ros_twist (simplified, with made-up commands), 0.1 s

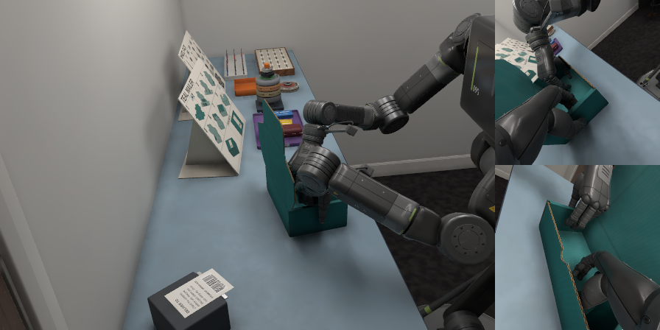R 489 -42 917, -2 -3 -100, 53 85 -3, 24, tips 15 27 124, 23 66 125, 6 66 125, -9 40 66, -21 39 59. L 474 115 946, 0 0 -100, -3 100 0, 6, tips 18 -38 123, 23 -60 124, 6 -59 124, -10 -44 55, -22 -42 51. Base. Camera 563 1050 1617, 7 -87 -48, -100 -4 -8

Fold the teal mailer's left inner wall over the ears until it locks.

right_twist: {linear: {x: -0.018, y: -0.003, z: 0.009}, angular: {x: 0.00, y: 0.00, z: 0.00}}
right_gripper: {position: 0.025}
right_thumb: {thumb_x: 0.000, thumb_y: 0.000, thumb_z: 0.000}
right_index: {index_x: 0.000, index_y: 0.000, index_z: 0.000}
right_middle: {middle_x: 0.000, middle_y: 0.000, middle_z: 0.000}
right_ring: {ring_x: 0.000, ring_y: 0.000, ring_z: 0.000}
right_little: {little_x: 0.000, little_y: 0.000, little_z: 0.000}
left_twist: {linear: {x: -0.018, y: -0.003, z: 0.010}, angular: {x: 0.01, y: -0.04, z: 0.00}}
left_gripper: {position: 0.000}
left_thumb: {thumb_x: 0.000, thumb_y: 0.000, thumb_z: 0.000}
left_index: {index_x: 0.000, index_y: 0.000, index_z: 0.000}
left_middle: {middle_x: 0.000, middle_y: 0.000, middle_z: 0.000}
left_ring: {ring_x: 0.000, ring_y: 0.000, ring_z: 0.000}
left_little: {little_x: 0.000, little_y: 0.000, little_z: 0.000}
cmd_vel: {linear: {x: -0.006, y: 0.001}, angular: {z: 0.00}}
